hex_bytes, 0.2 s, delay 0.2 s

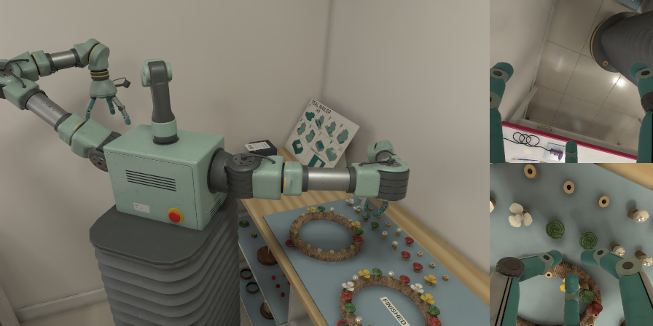R 443 753 1015, -1 100 0, 13 0 -99, 28, tips 0 -22 146, 19 11 146, -19 11 147. L -508 459 1203, 0 100 0, 94 0 -34, 142, tips 0 82 147, 71 -41 147, -71 -41 147. Base. Camera 1657, 0 48 88, 100 1 0

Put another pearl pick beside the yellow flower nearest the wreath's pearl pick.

9538D7848800800800CEC8008008008008008008008008008018057FF800800800000800800800800800800800800800800800800
